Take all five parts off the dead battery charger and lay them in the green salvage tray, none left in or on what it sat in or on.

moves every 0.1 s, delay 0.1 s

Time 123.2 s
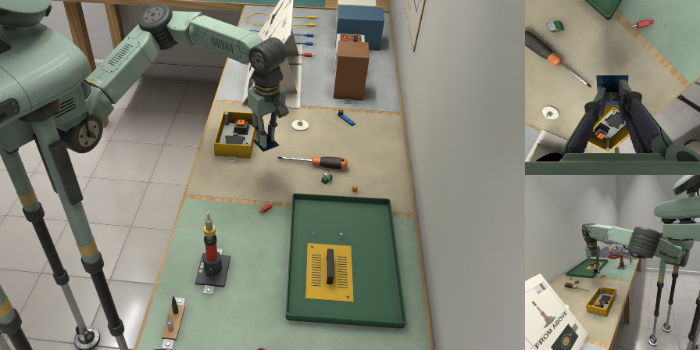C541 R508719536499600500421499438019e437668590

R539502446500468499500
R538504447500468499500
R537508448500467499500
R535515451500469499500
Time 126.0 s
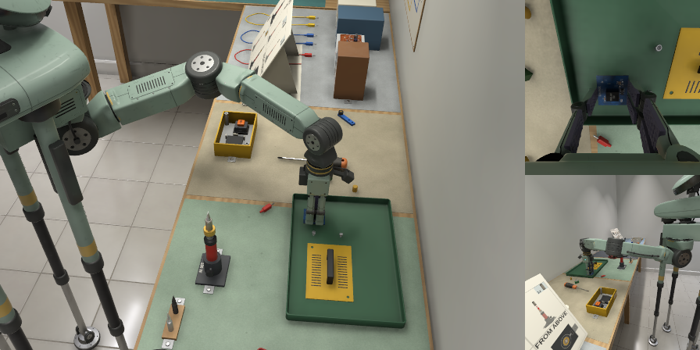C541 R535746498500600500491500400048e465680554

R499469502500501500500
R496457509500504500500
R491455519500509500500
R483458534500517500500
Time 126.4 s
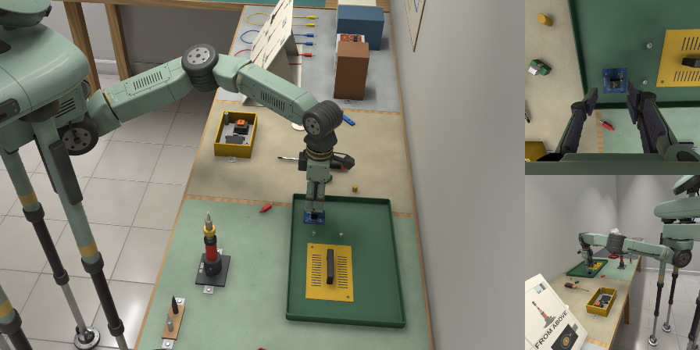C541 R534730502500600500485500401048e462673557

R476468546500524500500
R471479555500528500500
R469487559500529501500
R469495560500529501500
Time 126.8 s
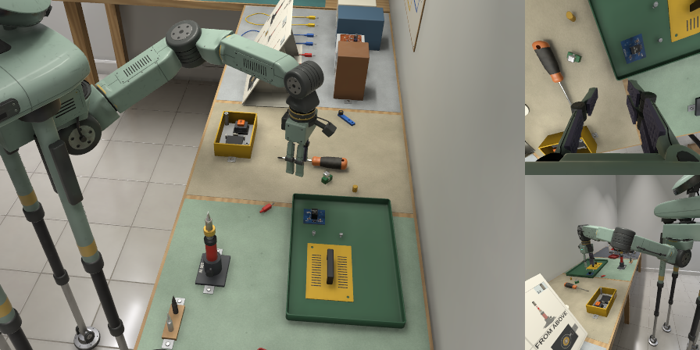C541 R522720523501600500450500414048e449667577

R468499562500529501500
R468501562500528501500
R468501562500528501500
R469501559500528501500
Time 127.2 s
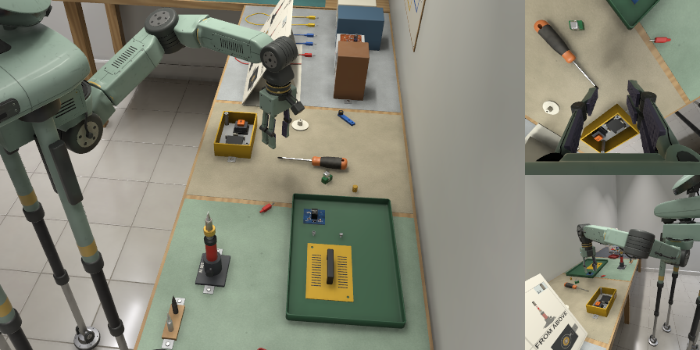C541 R508719548501600500419500441048e431670596

R468502561500528501500
R468504562500529501500
R469507559501529500500
R473513553501527500500
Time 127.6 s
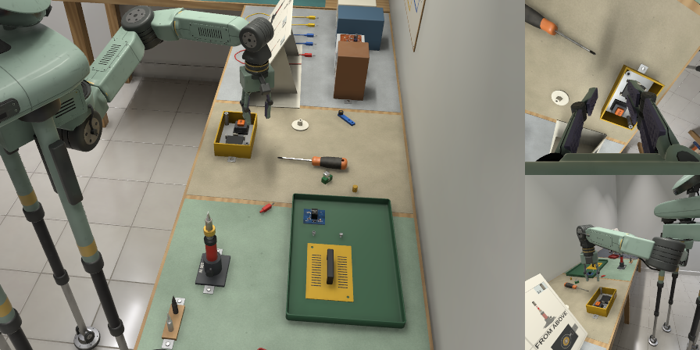C541 R494721573501600500402501479048e412676608

R476519547500523501500
R481519536500518501500
R487515525500513501500
R492510515501508500500
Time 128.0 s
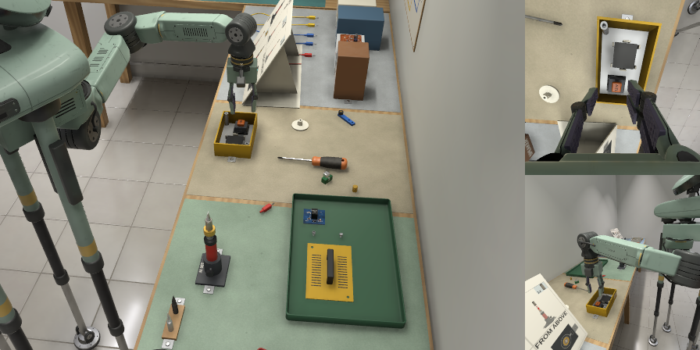C541 R486728589500600499400500507048e400683613

R495507510501505500500
R498503504
R499501501
R500500500
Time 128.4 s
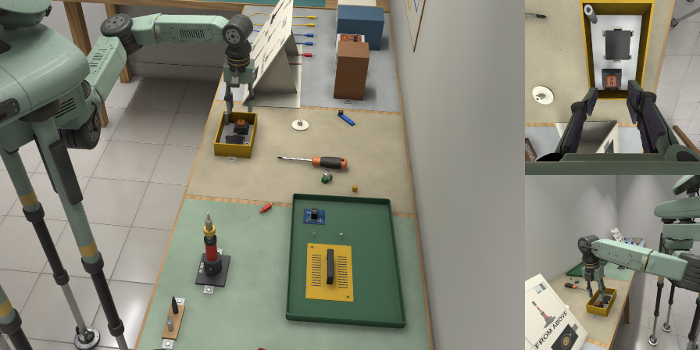C541 R484730592500600500401500511048e398684614

hold
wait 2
R501509498
R501519495
R502524495
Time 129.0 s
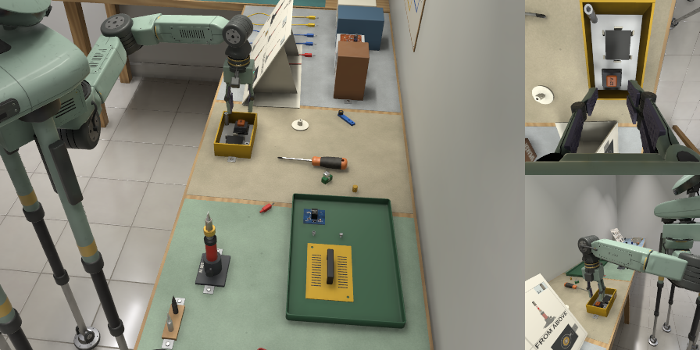C541 R485731592500600500401500511048e398684614

R501523497
R500520498
R500517499
R501512500
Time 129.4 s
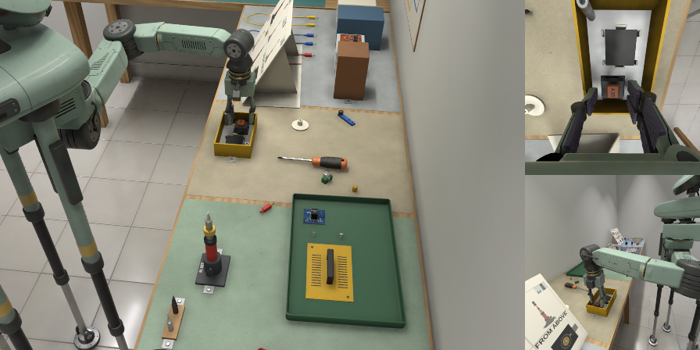C541 R485741590500600500401500511048e399689615

R500508500
R500504500
hold
R500500500
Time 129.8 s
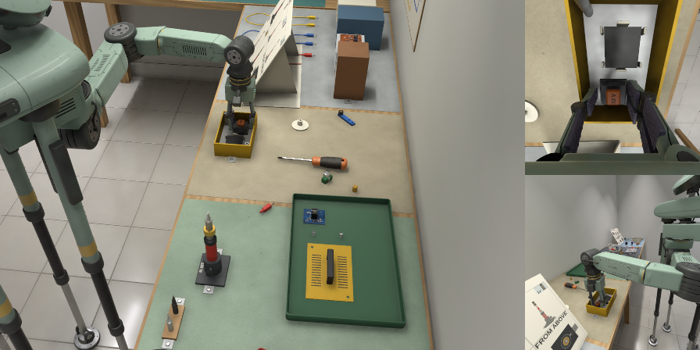C541 R485744590500600500401500511048e399691615

hold
R500500500500501500460
R500500500500501500460
R500500500500500500460
R500500500500500500460
R501500500500500500462
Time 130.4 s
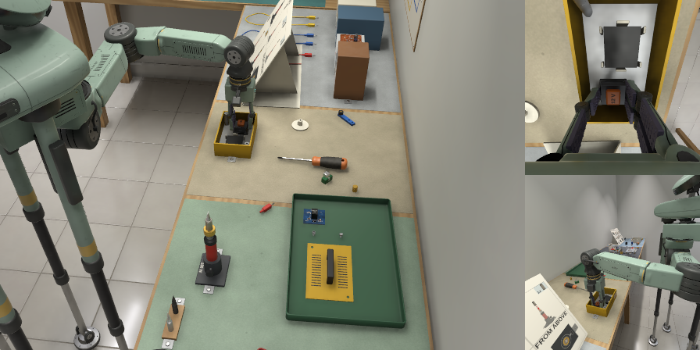C541 R485744590500600500401500512038e399691615

hold
hold
hold
R501485500
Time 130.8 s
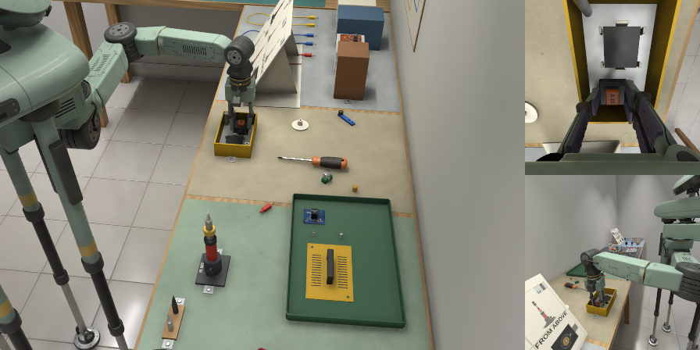C541 R485744590500600500401500512037e399691615

R501469500
R502455498
R503452494500499500500
R512457482500492500500
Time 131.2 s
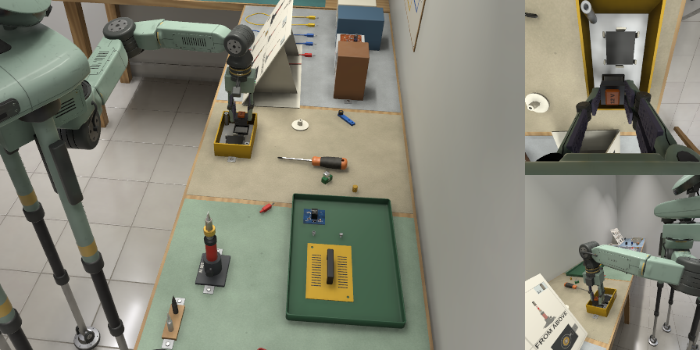C541 R485734590500600500401500512037e399685614

R523469468500483500500
R533482454500477500500
R536493448500475500500
R537499445500474500500
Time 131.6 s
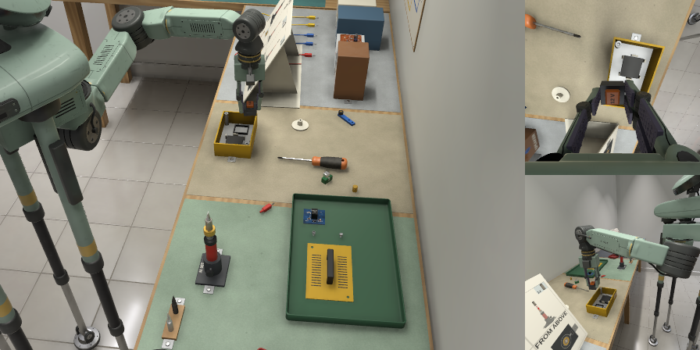C541 R496720575499600500401499486037e416674606

R538500444500473499500
R539500444500473499500
R539499445500473499500
R538499445500473499500
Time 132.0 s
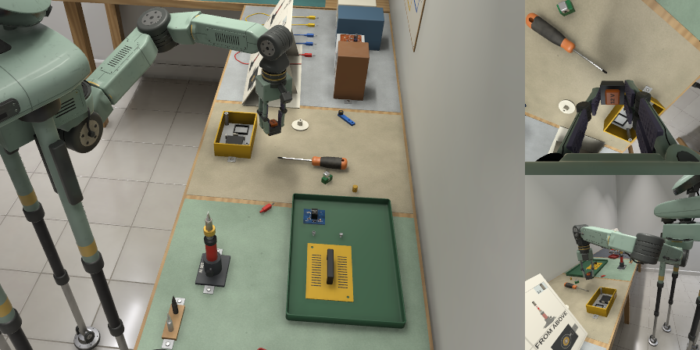C541 R511720554499600500411499454037e432671596

R538500445500474499500
R538500445500474499500
R539500444500473499500
R539502444500472499500
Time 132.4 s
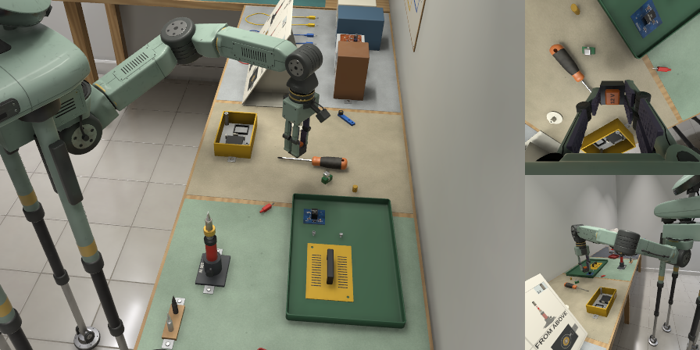C541 R527720531499600500435499424037e450670577

R539505446500472499500
R537510448500473499500
R533516453501477499500
R525522464501482499500
